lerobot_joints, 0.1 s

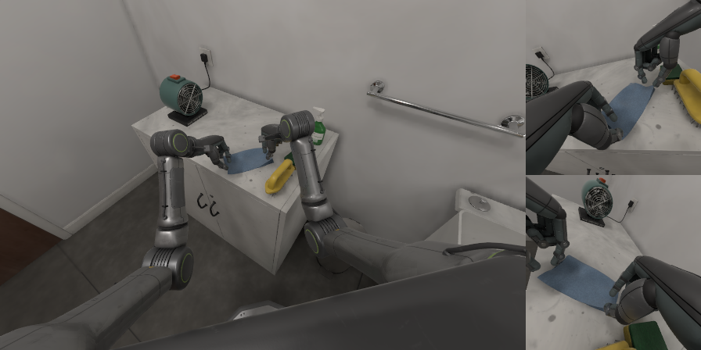R joints 31 0 109 6 -97 7, 681 -141 68, 5 11 -99, 99 14 6, 6, tips 18 39 148, 18 73 149, 8 52 89, -12 48 78, -25 46 71. L joints 32 -6 102 21 -92 1, 664 17 61, -6 -33 -94, -91 41 -8, 6, tips 18 -38 148, 18 -73 149, 8 -52 89, -12 -48 79, -25 -47 71. Torso joints 787. Camera 131 -15 611, 63 -13 -77, -20 -98 0
{"right_j1.pos": 31.3, "right_j2.pos": 0.1, "right_j3.pos": 108.7, "right_j4.pos": 6.1, "right_j5.pos": -97.5, "right_j6.pos": 6.6, "right_grip.pos": 5, "right_thumb_x.pos": 17.9, "right_thumb_y.pos": 38.7, "right_thumb_z.pos": 148.0, "right_index_x.pos": 18.4, "right_index_y.pos": 72.7, "right_index_z.pos": 149.1, "right_middle_x.pos": 7.5, "right_middle_y.pos": 52.0, "right_middle_z.pos": 88.5, "right_ring_x.pos": -11.9, "right_ring_y.pos": 47.6, "right_ring_z.pos": 78.4, "right_little_x.pos": -25.1, "right_little_y.pos": 46.3, "right_little_z.pos": 70.6, "left_j1.pos": 32.2, "left_j2.pos": -6.1, "left_j3.pos": 101.6, "left_j4.pos": 21.0, "left_j5.pos": -92.4, "left_j6.pos": 1.0, "left_grip.pos": 5, "left_thumb_x.pos": 18.3, "left_thumb_y.pos": -38.4, "left_thumb_z.pos": 148.0, "left_index_x.pos": 18.5, "left_index_y.pos": -72.7, "left_index_z.pos": 149.1, "left_middle_x.pos": 7.7, "left_middle_y.pos": -52.1, "left_middle_z.pos": 88.6, "left_ring_x.pos": -11.6, "left_ring_y.pos": -47.8, "left_ring_z.pos": 78.6, "left_little_x.pos": -25.1, "left_little_y.pos": -46.9, "left_little_z.pos": 70.7, "t1.pos": 786.8}

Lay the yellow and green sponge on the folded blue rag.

{"right_j1.pos": 33.2, "right_j2.pos": 1.0, "right_j3.pos": 109.1, "right_j4.pos": 7.0, "right_j5.pos": -100.7, "right_j6.pos": 7.8, "right_grip.pos": 5, "right_thumb_x.pos": 17.5, "right_thumb_y.pos": 39.0, "right_thumb_z.pos": 148.3, "right_index_x.pos": 17.8, "right_index_y.pos": 73.0, "right_index_z.pos": 149.0, "right_middle_x.pos": 7.4, "right_middle_y.pos": 52.1, "right_middle_z.pos": 88.2, "right_ring_x.pos": -12.0, "right_ring_y.pos": 47.5, "right_ring_z.pos": 78.4, "right_little_x.pos": -25.1, "right_little_y.pos": 46.4, "right_little_z.pos": 70.1, "left_j1.pos": 33.8, "left_j2.pos": -4.9, "left_j3.pos": 102.3, "left_j4.pos": 22.4, "left_j5.pos": -95.2, "left_j6.pos": 2.1, "left_grip.pos": 5, "left_thumb_x.pos": 18.3, "left_thumb_y.pos": -38.5, "left_thumb_z.pos": 148.0, "left_index_x.pos": 18.4, "left_index_y.pos": -73.0, "left_index_z.pos": 149.0, "left_middle_x.pos": 7.7, "left_middle_y.pos": -52.1, "left_middle_z.pos": 88.8, "left_ring_x.pos": -11.7, "left_ring_y.pos": -48.0, "left_ring_z.pos": 77.9, "left_little_x.pos": -24.7, "left_little_y.pos": -46.9, "left_little_z.pos": 70.9, "t1.pos": 786.7}
